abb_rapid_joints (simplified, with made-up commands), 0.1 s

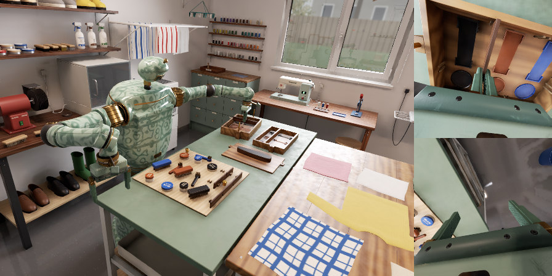R joints 131 81 -108 91 -131 128 -24, 432 -527 174, 1 0 -100, -21 -98 0, 110. L joints 90 86 -83 52 124 -105 6, 349 740 58, 0 1 -100, 13 -99 -1, 5. Torso joints 286. Base. Camera 1098 -997 757, -48 77 -42, 83 55 7
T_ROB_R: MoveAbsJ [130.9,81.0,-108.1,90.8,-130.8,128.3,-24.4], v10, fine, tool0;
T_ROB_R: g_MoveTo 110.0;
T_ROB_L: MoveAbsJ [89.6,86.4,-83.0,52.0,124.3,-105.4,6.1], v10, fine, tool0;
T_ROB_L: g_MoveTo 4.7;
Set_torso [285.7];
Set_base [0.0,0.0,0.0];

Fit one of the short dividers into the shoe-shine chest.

T_ROB_R: MoveAbsJ [131.0,81.0,-108.1,90.9,-130.9,128.3,-24.4], v10, fine, tool0;
T_ROB_L: MoveAbsJ [89.0,86.4,-83.3,51.9,124.4,-104.3,5.5], v30, fine, tool0;
T_ROB_L: g_MoveTo 0.0;
Set_base [0.2,-0.1,0.0];
